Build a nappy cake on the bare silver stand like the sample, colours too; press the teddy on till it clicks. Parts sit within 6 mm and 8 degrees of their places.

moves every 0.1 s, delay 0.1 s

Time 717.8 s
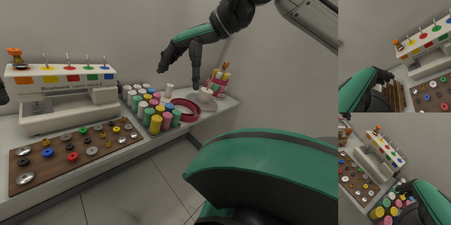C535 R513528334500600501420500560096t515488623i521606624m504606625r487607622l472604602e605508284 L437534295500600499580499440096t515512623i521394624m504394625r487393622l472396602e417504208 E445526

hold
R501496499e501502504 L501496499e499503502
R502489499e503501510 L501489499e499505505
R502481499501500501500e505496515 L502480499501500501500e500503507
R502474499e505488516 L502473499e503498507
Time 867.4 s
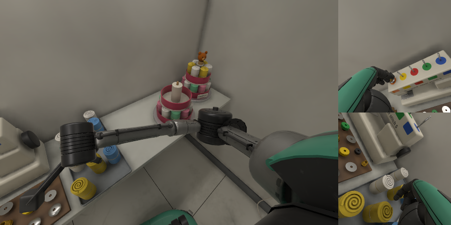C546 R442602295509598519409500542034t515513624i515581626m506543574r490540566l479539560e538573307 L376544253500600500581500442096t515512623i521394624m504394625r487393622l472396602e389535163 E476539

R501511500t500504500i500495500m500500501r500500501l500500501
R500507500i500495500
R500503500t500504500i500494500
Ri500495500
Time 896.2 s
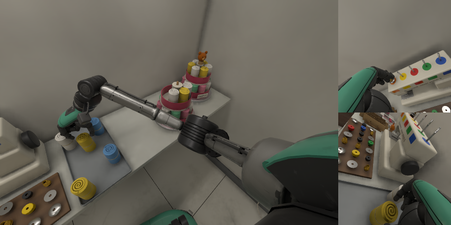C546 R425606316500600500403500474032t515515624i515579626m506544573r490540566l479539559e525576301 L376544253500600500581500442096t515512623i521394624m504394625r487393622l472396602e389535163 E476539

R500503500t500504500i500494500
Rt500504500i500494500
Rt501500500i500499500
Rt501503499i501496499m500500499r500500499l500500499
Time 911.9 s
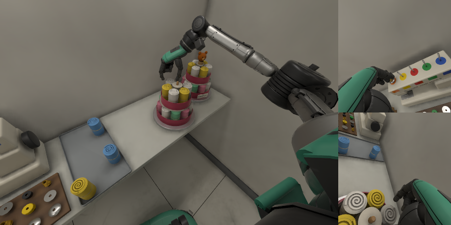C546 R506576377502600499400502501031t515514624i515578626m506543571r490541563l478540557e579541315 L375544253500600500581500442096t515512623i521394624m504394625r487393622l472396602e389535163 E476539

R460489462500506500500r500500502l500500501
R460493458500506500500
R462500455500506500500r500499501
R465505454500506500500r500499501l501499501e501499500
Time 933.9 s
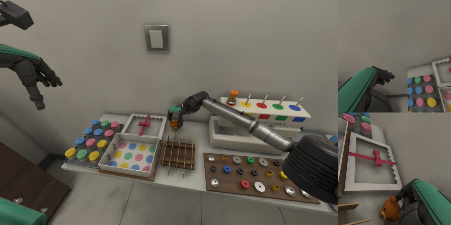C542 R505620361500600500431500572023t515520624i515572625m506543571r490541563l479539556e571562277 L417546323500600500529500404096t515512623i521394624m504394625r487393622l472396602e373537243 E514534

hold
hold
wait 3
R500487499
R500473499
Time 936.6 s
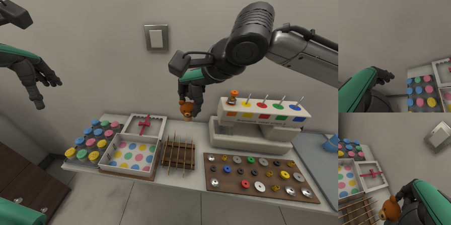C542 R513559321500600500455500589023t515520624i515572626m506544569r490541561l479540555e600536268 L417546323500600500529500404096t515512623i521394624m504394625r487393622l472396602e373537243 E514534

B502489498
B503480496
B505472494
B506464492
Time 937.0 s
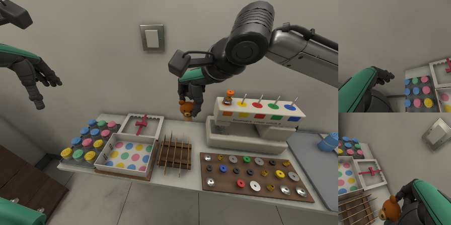C542 R513559321501600500455501589023t515520624i515572626m506544569r490541561l479540555e599536268 L417546323501600500529500404096t515512623i521394624m504394625r487393622l472396602e373537243 E514534

R503500499500500501500 B507457490
B508450489
B509444487
B510439486
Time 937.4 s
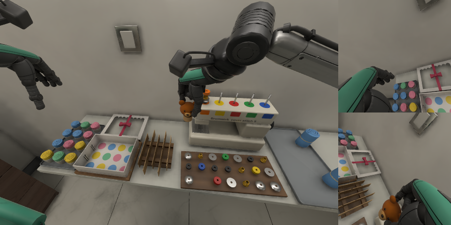C542 R513559321500600500455500589023t515520624i515572626m506544569r490541561l479540555e597537268 L417546323501600500529500404096t515512623i521394624m504394625r487393622l472396602e371537243 E514534

B511434485
B512431485
B512428484
B512426483
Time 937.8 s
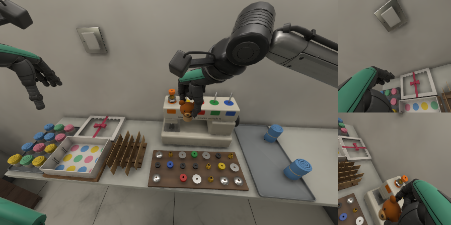C542 R513559321500600500455500589023t515520624i515572626m506544569r490541561l479540555e596537268 L417546323500600500529500404096t515512623i521394624m504394625r487393622l472396602e370537243 E514534

B512424483
B512425483
Rt501504499m500500499r500501499 B511426483
B511428484
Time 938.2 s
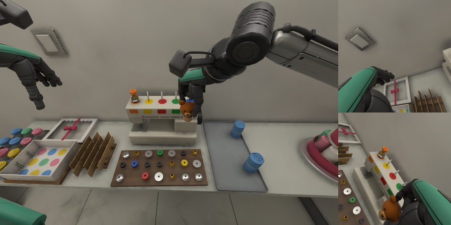C542 R513559321500600500455500589023t515520624i515572626m506544569r490541561l479540555e595537268 L417545323500600500529500404096t515512623i521394624m504394625r487393622l472396602e369537243 E514534

B511431485
R499499500 B511435485
B510439486
B509445488
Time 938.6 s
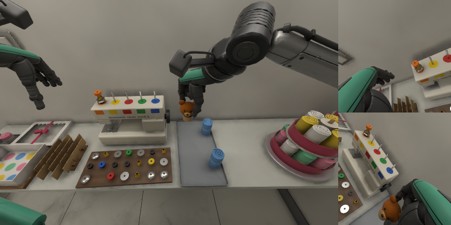C542 R513559321500600500455500589023t515520624i515572626m506544568r490541561l479540555e596537268 L417545323500600500529500404096t515512623i521394624m504394625r487393622l472396602e370537243 E514534

B508451489
B507458490
B506465492
B505474494
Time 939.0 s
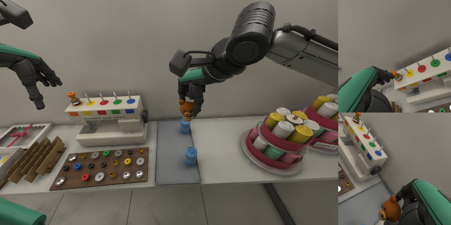C542 R513559321500600500455500589023t515520624i515572626m506544568r490541561l479540555e597537268 L417545323500600500529500404096t515512623i521394624m504394625r487393622l472396602e371537243 E514534

B503482496
B502490498
hold
hold
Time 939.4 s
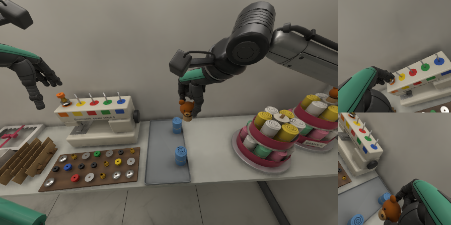C542 R513559321500600500455500589023t515520624i515572626m506544568r490541561l479540555e599537268 L417545323500600500529500404096t515512623i521394624m504394625r487393622l472396602e373537243 E514534

hold
hold
hold
E497500
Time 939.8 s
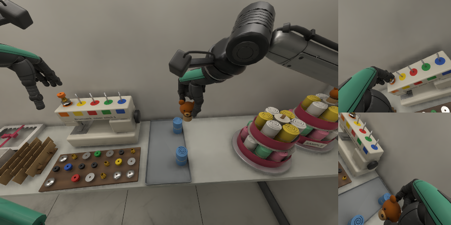C542 R513559321500600500455500589023t515520624i515572626m506544568r490541561l479540555e600537268 L417546323500600500529500404096t515512623i521394624m504394625r487393622l472396602e374537243 E514534

E481502
E451505
E418509
E393512
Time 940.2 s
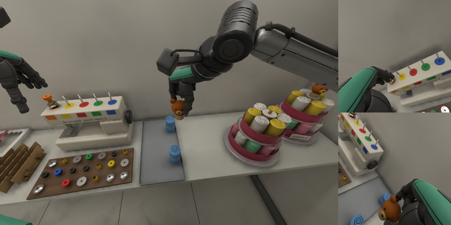C543 R503559322500600500446500584023t515520624i515572626m506544568r490541561l479540555e595536277 L408545314500600500538500407096t515512623i521394624m504394625r487393622l472396602e372536231 E508535

E385513
E399512
E430508
hold
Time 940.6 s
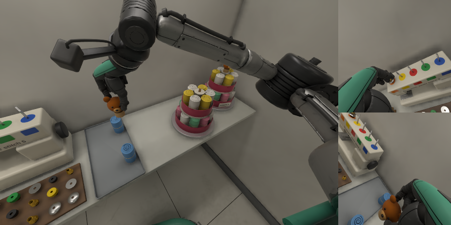C545 R462558315500600500416500554023t515520624i515572626m506544568r490541561l479540555e564535313 L380544267500600500574500432096t515512623i521394624m504394625r487393622l472396602e383535176 E483537

hold
hold
hold
hold
hold
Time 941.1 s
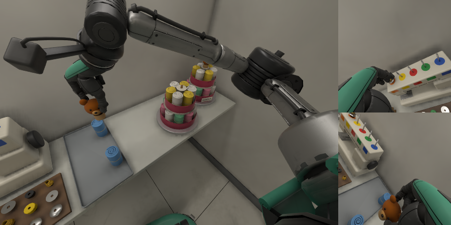C546 R455558311500600500411500546023t515520624i515572626m506544568r490541561l479540555e557535319 L376544257500600500579500439096t515512623i521394624m504394625r487393622l472396602e387535166 E478538

R500486500
R503474502
R515475512500499500500
R529488524500497500500
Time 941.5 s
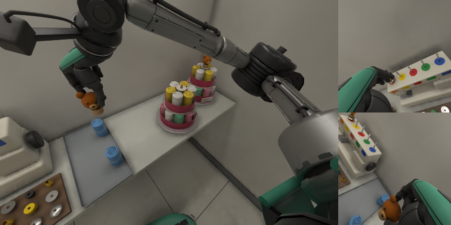C546 R456552312500600500411500546023t516520624i515572626m506544568r490541561l479540555e556533319 L376544256500600500579500439096t515512623i521394624m504394625r487393622l472396602e388535166 E478538

R539499533500496500500
R543506536500496500500
R543509537500496500500e544509489
R542509537500496500500e541507487
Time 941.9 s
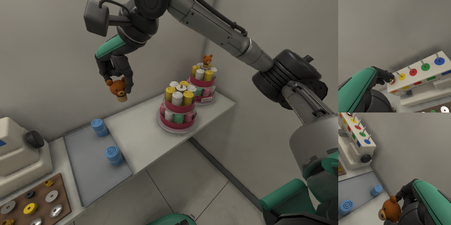C546 R471552325500600500409500541023t516520624i515572626m506544568r490541561l479540555e570535316 L376544256500600500579500439096t515512623i521394624m504394625r487393622l472396602e387535166 E478538

R542509537500496500500e536507486
R543509537500496500500e532506485
R543509537500496500500
R543508537500496500500
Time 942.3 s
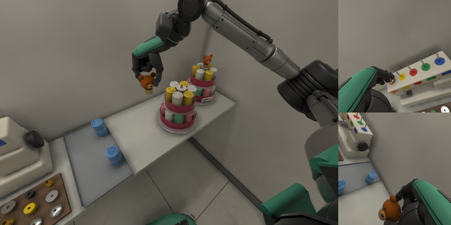C546 R489556341500600500407500536023t516520624i515572626m506544568r490541561l479540555e586538311 L376544257500600500579500439096t515512623i521394624m504394625r487393622l472396602e387535166 E478538

R542509537500496500500
R542509537500496500500
R542509537500496499500
R541508536500496499500
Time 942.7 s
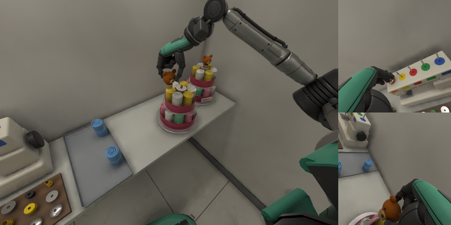C546 R506560356500600500405500531023t516520624i515572626m506544568r490541561l479540555e594540306 L376544257500600500579500439096t515512623i521394624m504394625r487393622l472396602e387535166 E478538

R533507529500497500500
R523504520501498500500
R512502510
hold
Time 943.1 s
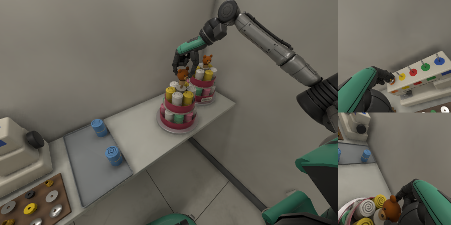C546 R519562366500600500404500527023t516520624i515572626m506544568r490541561l479540555e596541304 L376544257500600500579500439096t515512623i521394624m504394625r487393622l472396602e387535166 E478538

hold
R500500500500500500500
R500500500
hold
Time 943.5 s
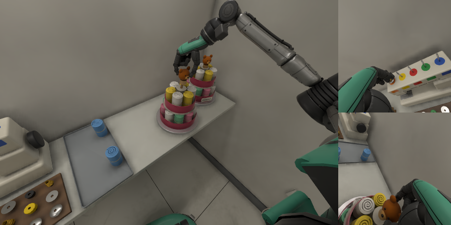C546 R519563367500600500404500527023t516520624i515572626m506544568r490541561l479540555e596541304 L376544257500600500579500439096t515512623i521394624m504394625r487393622l472396602e387535166 E478538

R499501501500498500500
R500503502500497501500
R500504502500496501500
R500503502500497501500e500498500
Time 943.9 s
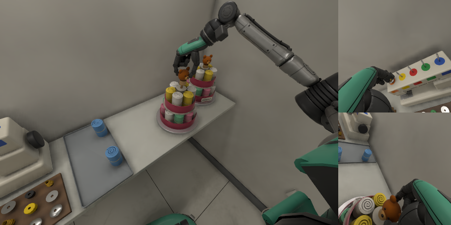C546 R519564367500600500403500524023t516520624i515572626m506544568r490541561l479540555e596542304 L376544257500600500579500439096t515512623i521394624m504394625r487393622l472396602e387535166 E478538

R499504503500498501500
R499506503
R499509502
R500508500
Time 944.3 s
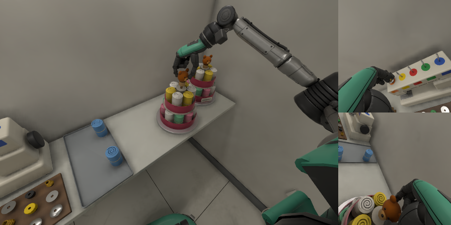C546 R519566368499600500402499522023t516520624i515572626m506544568r490541561l479540555e595542305 L376544257500600500579500439096t515512623i521394624m504394625r487393622l472396602e387535166 E478538

R500505500
hold
hold
hold
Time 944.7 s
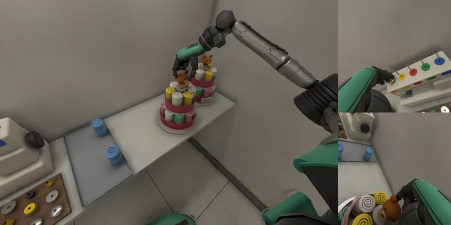C546 R519568368499600500402499522023t516520624i515572626m506544568r490541561l479540555e595542305 L376544257500600500579500439096t515512623i521394624m504394625r487393622l472396602e387535166 E478538

R500501499501499500500t500502500i500498500
R500503499502498500500t499500500i500499500
R500504499502498500500t500501500i500499500
R500503499502498500500t501500500i500500499
Rt500499500i500501500
